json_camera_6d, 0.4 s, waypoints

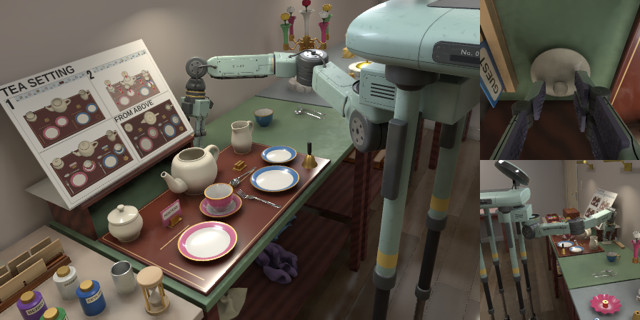R -158 -57 1357, -9 96 25, 81 22 -54, 34. Base. Camera 643, -9 -87 -49
{"arm": {"position": [-0.158, -0.057, 1.357], "rotation": [0.576, -0.153, 0.803, 0.813, 0.215, -0.541], "gripper": 0.034}, "base": [0.000, 0.000, 0.000]}

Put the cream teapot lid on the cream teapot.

{"arm": {"position": [-0.158, -0.054, 1.358], "rotation": [0.573, -0.154, 0.805, 0.815, 0.213, -0.539], "gripper": 0.034}, "base": [0.000, 0.000, 0.000]}
